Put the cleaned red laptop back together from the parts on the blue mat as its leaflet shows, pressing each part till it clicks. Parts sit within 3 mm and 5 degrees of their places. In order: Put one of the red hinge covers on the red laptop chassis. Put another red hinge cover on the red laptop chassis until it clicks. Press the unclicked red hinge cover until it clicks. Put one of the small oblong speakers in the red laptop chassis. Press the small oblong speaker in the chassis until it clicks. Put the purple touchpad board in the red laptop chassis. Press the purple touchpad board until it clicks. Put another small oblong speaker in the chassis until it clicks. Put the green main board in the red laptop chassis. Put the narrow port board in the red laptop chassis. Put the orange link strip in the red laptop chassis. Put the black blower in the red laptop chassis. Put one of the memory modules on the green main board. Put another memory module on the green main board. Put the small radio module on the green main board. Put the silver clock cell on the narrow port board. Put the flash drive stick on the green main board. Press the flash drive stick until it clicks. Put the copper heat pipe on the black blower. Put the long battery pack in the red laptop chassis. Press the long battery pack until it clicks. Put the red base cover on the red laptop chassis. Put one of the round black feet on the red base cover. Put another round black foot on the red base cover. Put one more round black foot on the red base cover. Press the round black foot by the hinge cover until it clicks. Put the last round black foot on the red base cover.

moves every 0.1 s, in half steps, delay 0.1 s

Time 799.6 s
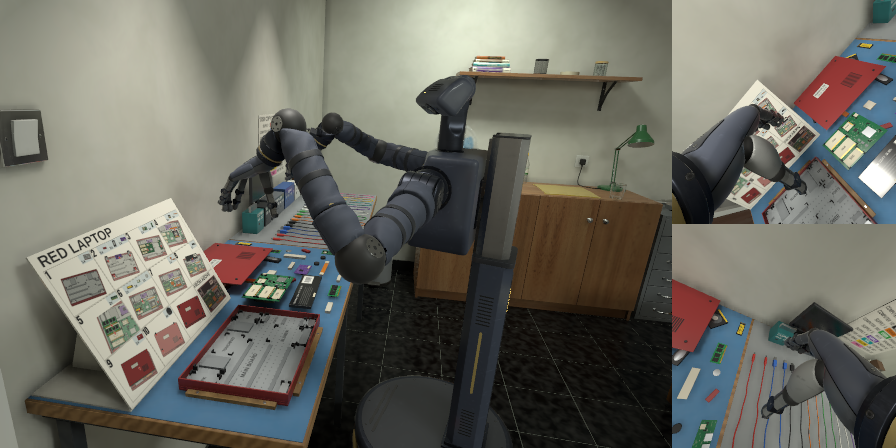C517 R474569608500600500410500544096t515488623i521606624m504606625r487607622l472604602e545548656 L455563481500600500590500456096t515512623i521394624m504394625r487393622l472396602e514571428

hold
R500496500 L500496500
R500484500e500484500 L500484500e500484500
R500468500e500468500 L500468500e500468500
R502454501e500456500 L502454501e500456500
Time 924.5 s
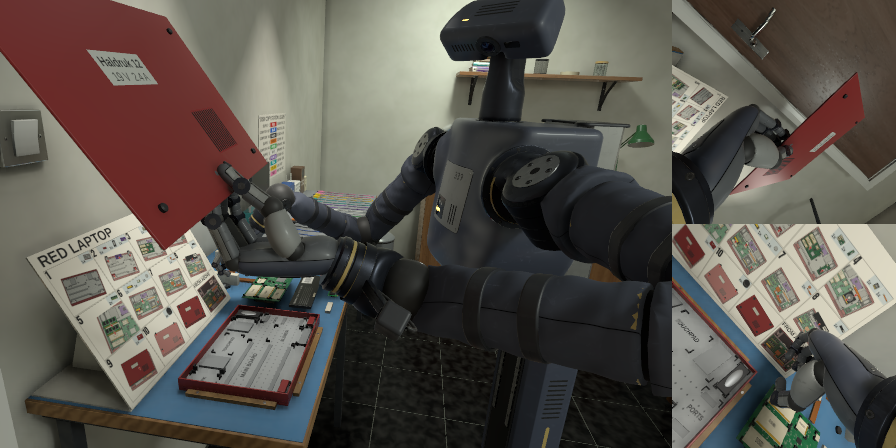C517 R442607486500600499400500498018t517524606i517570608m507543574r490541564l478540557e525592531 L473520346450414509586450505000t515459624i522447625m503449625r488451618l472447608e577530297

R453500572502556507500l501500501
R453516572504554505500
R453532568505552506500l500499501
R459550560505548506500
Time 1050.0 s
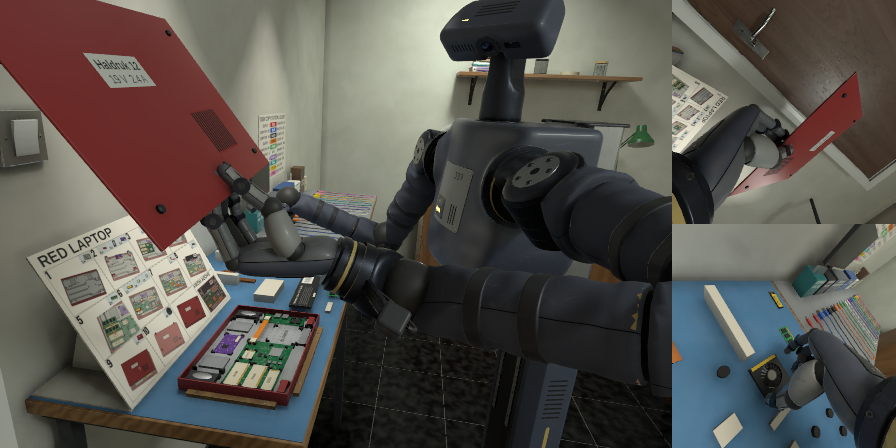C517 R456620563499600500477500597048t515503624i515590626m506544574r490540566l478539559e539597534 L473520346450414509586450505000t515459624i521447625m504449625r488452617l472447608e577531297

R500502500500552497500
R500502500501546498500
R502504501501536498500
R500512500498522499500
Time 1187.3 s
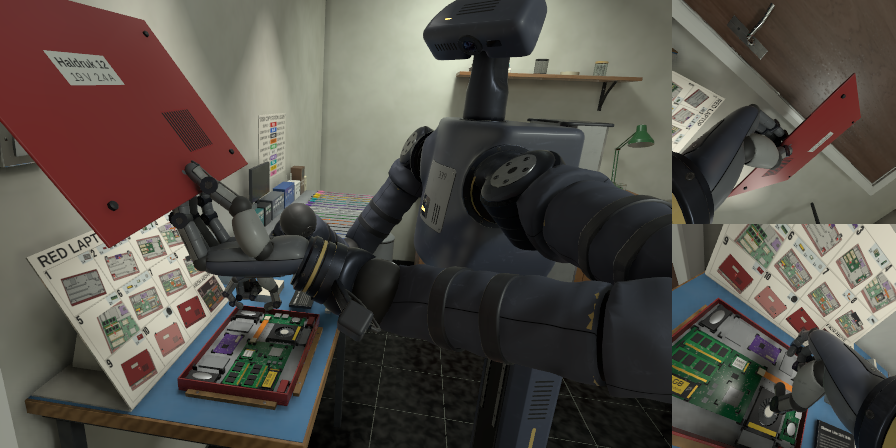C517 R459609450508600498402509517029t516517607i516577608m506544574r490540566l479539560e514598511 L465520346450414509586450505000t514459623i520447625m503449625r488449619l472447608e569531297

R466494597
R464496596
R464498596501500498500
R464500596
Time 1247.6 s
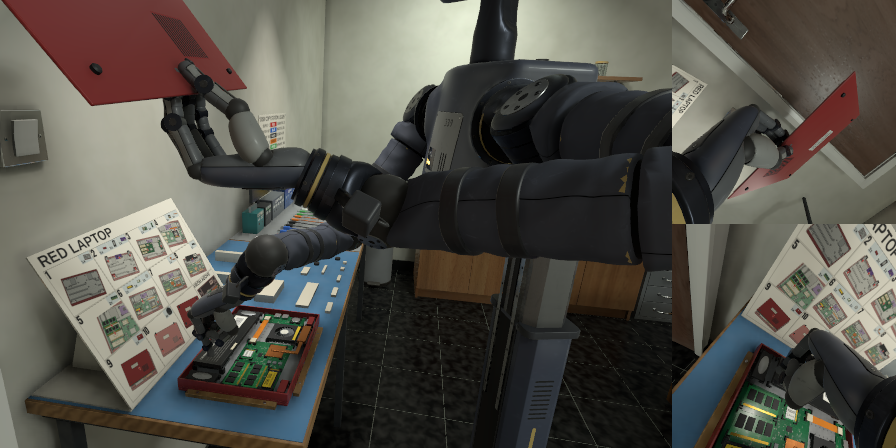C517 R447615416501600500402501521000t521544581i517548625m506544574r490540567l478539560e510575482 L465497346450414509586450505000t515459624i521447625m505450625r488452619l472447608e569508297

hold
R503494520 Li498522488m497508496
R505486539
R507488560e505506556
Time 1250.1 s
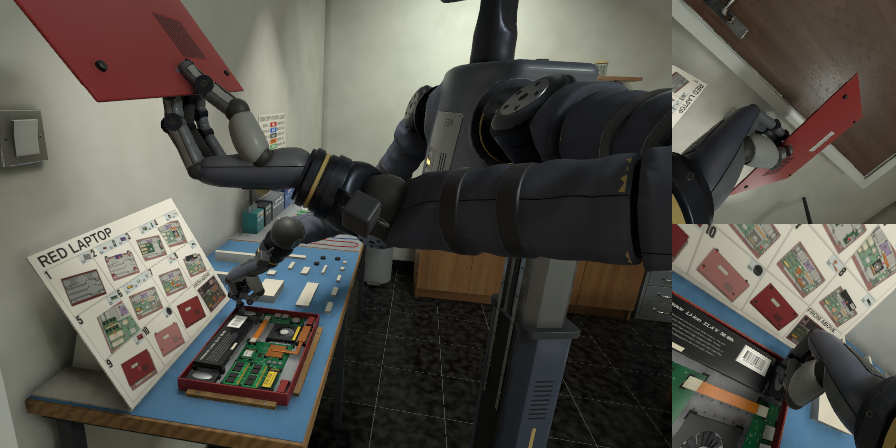C517 R450622469501600500402501521000t521544581i517548625m506544574r490540567l478539560e525574527 L465497346450414509586450505000t515459624i521447625m504449625r488452619l472447608e569508297

R500504497
R499504494
R499504494
R499504494i500501500
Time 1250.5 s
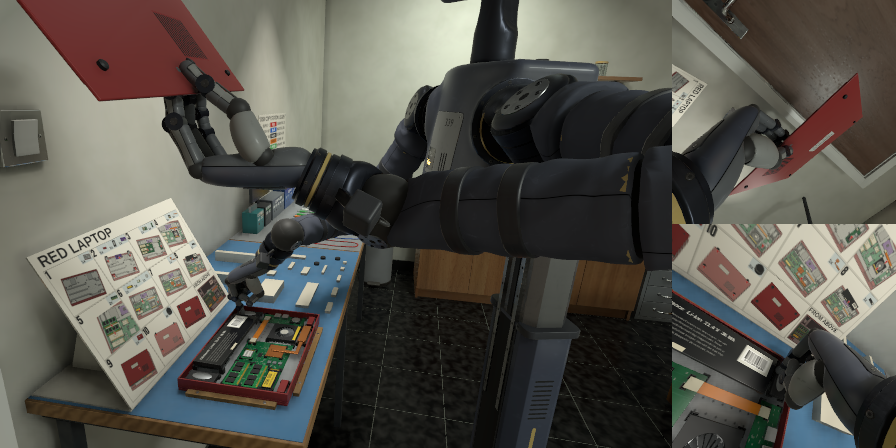C517 R450623468500600500402500521000t521544581i517547624m506544574r490540567l478539560e525575526 L465497346450414509586450505000t515459624i521447625m504449625r488452619l472447608e569508297

R501502496
hold
hold
hold
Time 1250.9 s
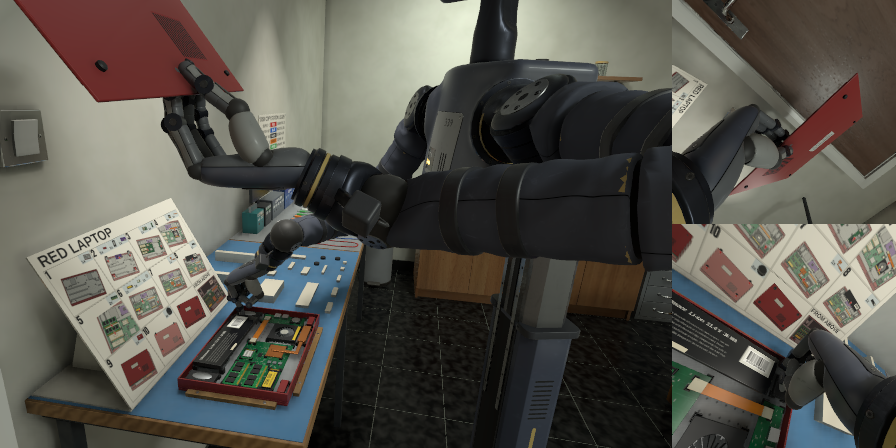C517 R450623467500600500402501521000t521544581i518546624m506544574r490540567l478539560e525575526 L465497346450414509586450505000t515459624i521447625m504449625r488452619l472447608e569508297

R500494500i499503501
R502486501 Lt503461476m501513493r501504498
R500484503i499504501
R500488503i500501500
R499494502
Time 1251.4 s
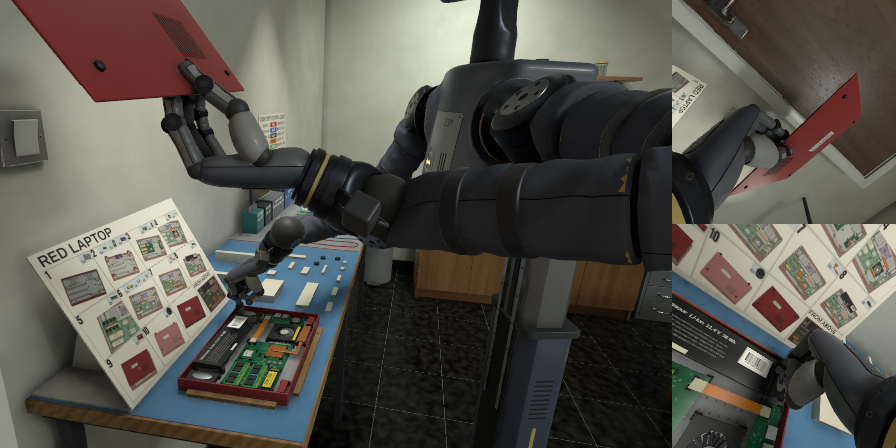C517 R450621467501600500402501521000t521544581i517548624m506544574r490540567l478539560e524575526 L465497346450414509586450505000t515459624i521447625m504449625r488452619l472447608e569508297

hold
Ri500502501
Ri500502501
R500498500
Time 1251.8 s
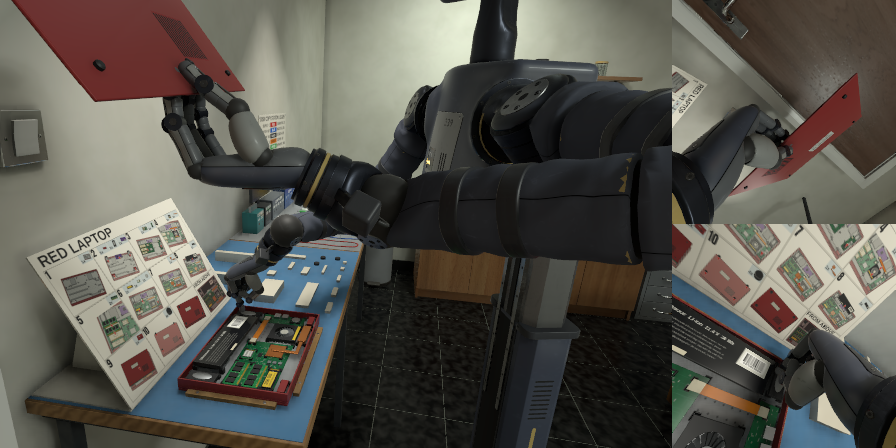C517 R450620467501600500402501521000t521544581i518546624m506544574r490540567l478539560e524574527 L465497346450414509586450505000t515459624i521447625m504449625r489452619l472447608e569508297

R500488500
R502476501
R502476501
R500482500
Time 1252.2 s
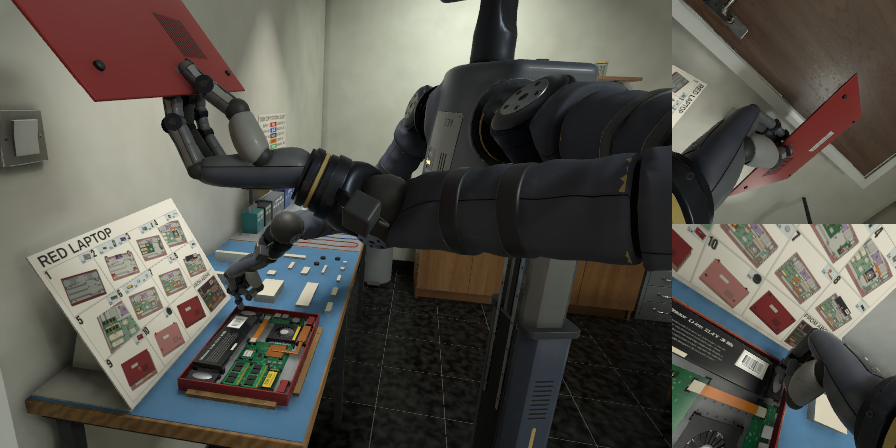C517 R450617468500600500402500521000t521544581i518548625m506544574r490540567l478539560e523574527 L465497346450414509586450505000t515459624i521447625m503449625r489452619l472447608e569508297

R500490500
hold
hold
R498494483
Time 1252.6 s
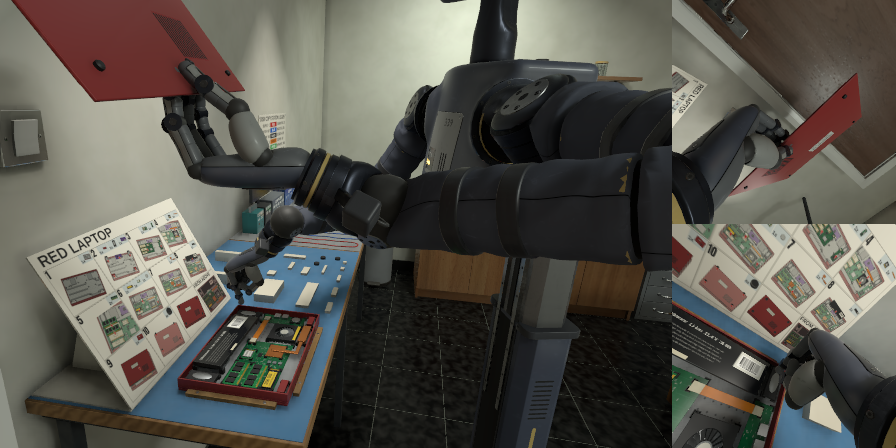C517 R450615468501600500402501521000t521544581i518548625m506544574r490540567l478539560e523574527 L465497346450414509586450505000t515459624i521447625m503449625r489452619l472447608e569508297

R496488462
R495488441e471508455
R493492424e466510439
R491494410e467512425
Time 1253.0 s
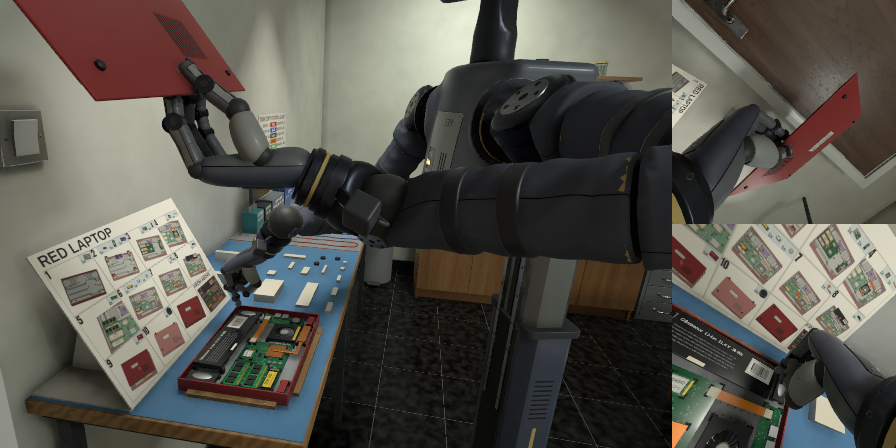C517 R449613458501600500402501521000t521544581i518548625m506544574r490540567l478539560e518576517 L465497346450414509586450505000t515459624i521447625m503449625r489452619l472447608e569508297

R491500403e469510416
R491502403e470504414
R491506403e474500415
R492512406
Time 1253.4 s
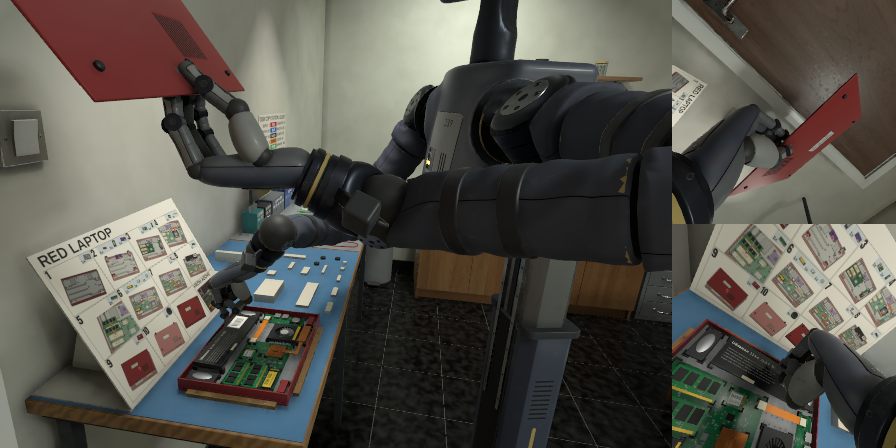C517 R448613436501600500402501521000t521544581i518548625m506544574r490540567l478539560e512577498 L465497346450414509586450505000t515459624i521447625m503449625r489452619l472447608e569508297

R493514414500500503500
R495518431
R496522446
R497522468
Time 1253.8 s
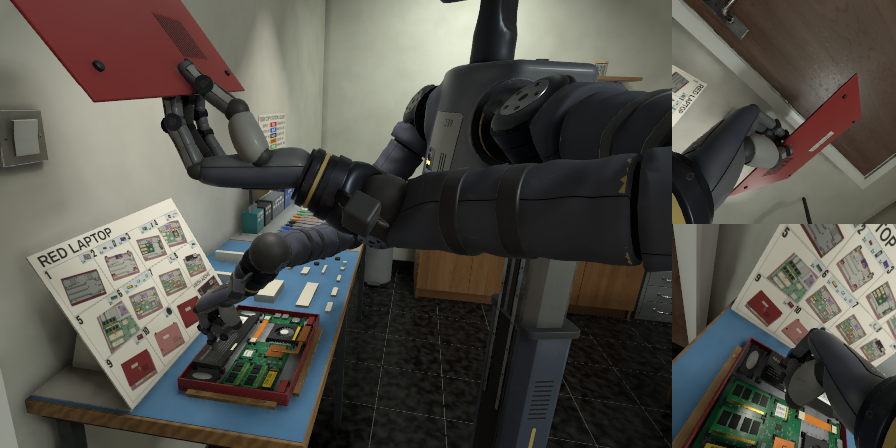C517 R447617419500600501402500521000t521544581i518548625m506544574r490540567l478539560e511576483 L465497346450414509586450505000t515459624i521447625m503449625r489452619l472447608e569508297

R498518486
R500510497
R500504500
hold
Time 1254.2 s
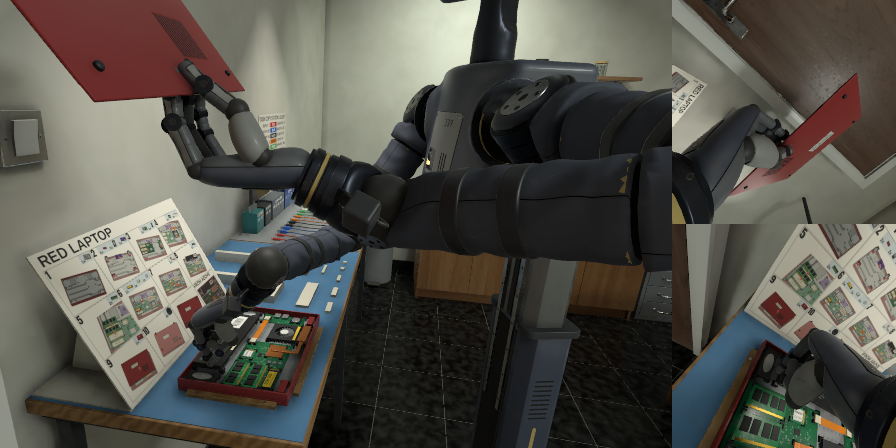C517 R446620415500600500402500521000t521544581i518548625m506544574r490540567l478539560e511576481 L465497346450414509586450505000t515459624i521447625m503449625r489452619l472447608e569508297

hold
hold
R500504500
R500508500
R502510501
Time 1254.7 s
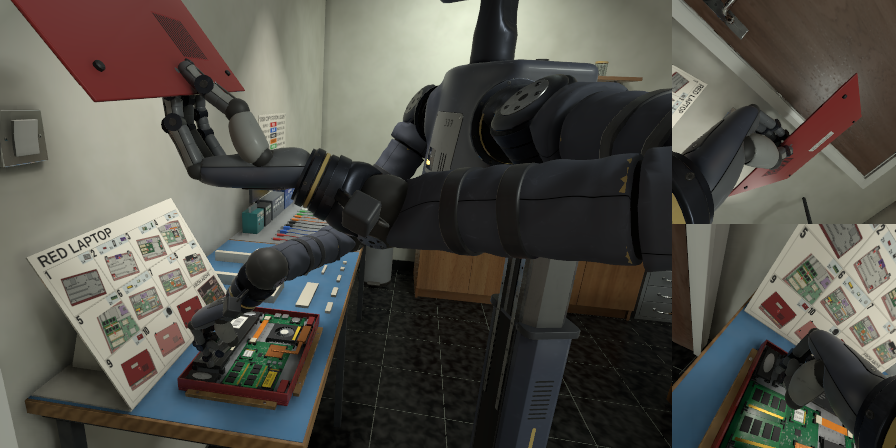C517 R446621415500600500402500521000t521544581i518548625m506544574r490540567l478539560e511576481 L465497346450414509586450505000t515459624i521447625m503449625r489452619l472447608e569508297

R502508501
R500504503
R501500506
hold
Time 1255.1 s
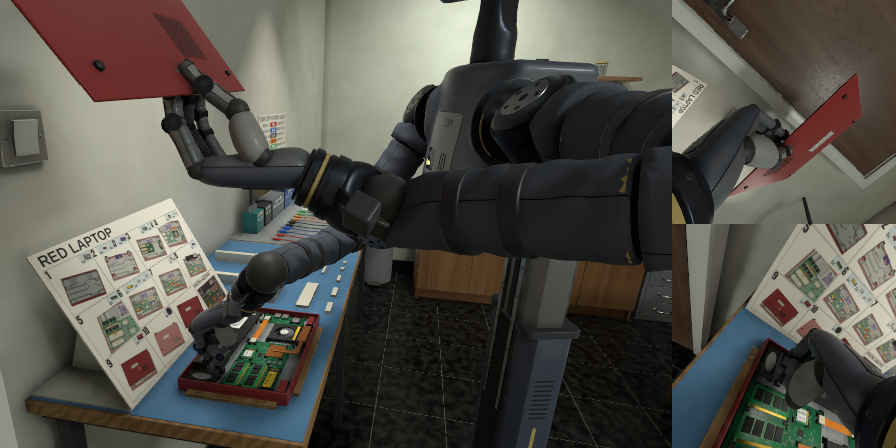C517 R446622416500600500402500521000t521544581i518548625m506544574r490540567l478539560e512576481 L465497346450414509586450505000t515459624i521447625m503449625r489452619l472447608e569508297

hold
Ri499500500 Lt504461476
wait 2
R500492500
R500486500
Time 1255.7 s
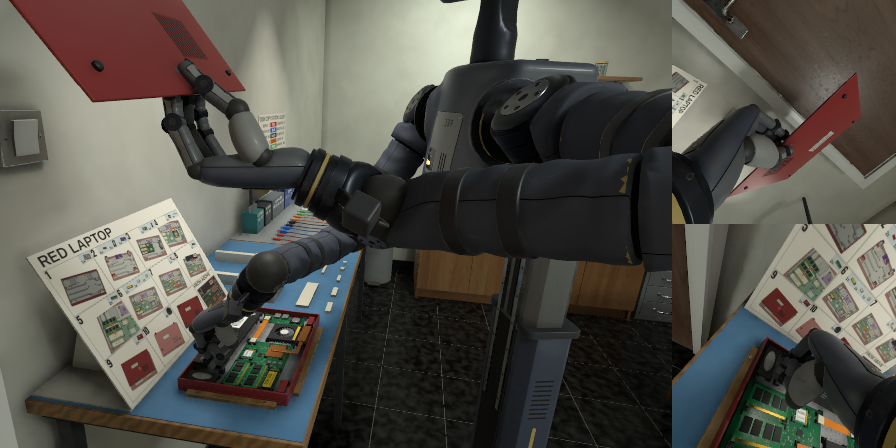C517 R447622416500600500402500521000t521544581i517548625m506544574r490540567l478539560e512576482 L465497346450414509586450505000t515459624i521447625m504449625r489452619l472447608e569508297

R500484497
R500488497
hold
hold
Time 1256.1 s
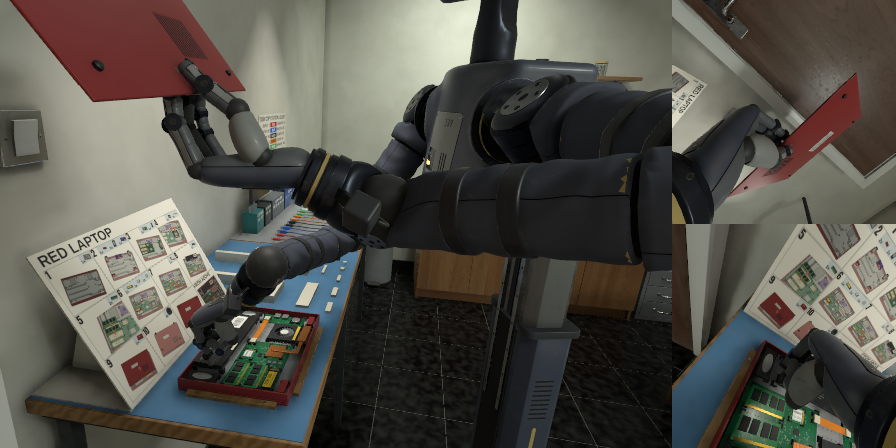C517 R446619416500600500402500521000t521544581i517548625m506544574r490540567l478539560e511576481 L465497346450414509586450505000t515459624i521447625m504449625r489452619l472447608e569508297

hold
R506494515e498500519
R514488531
R521488551
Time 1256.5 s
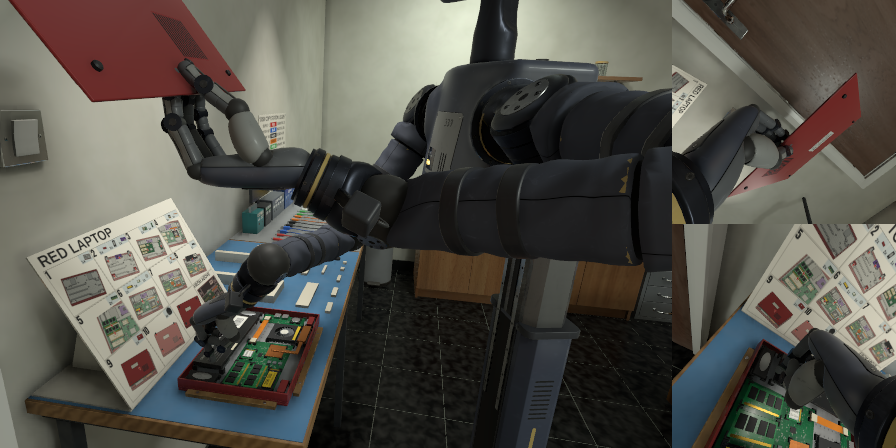C517 R447618418499600500402499521000t521544581i517548625m506544574r490540567l478539560e511576483 L465497346450414509586450505000t515459624i521447625m504449625r489452619l472447608e569508297

R529492565
R533494575
R535498582
R535502580e530504579
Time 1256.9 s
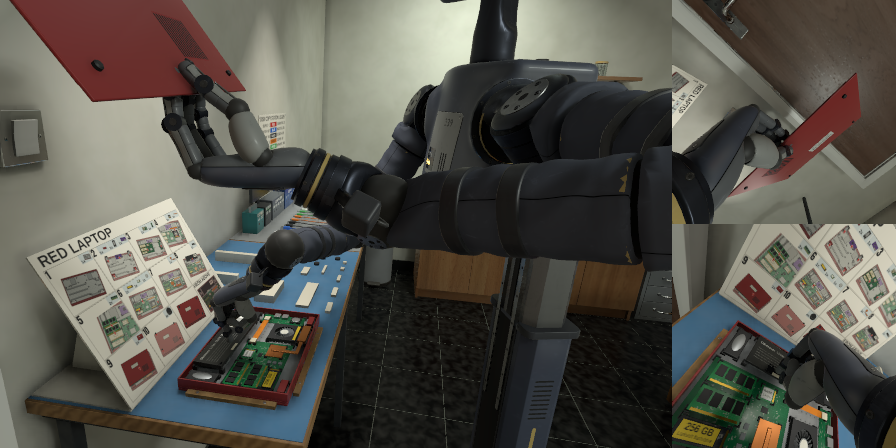C517 R453617433499600500402499521000t521544581i517548625m506544574r490540567l478539560e515579496 L465497346450414509586450505000t515459624i521447625m504449625r489452619l472447608e569508297

R531506571
R525508559
R520510546
R514510531
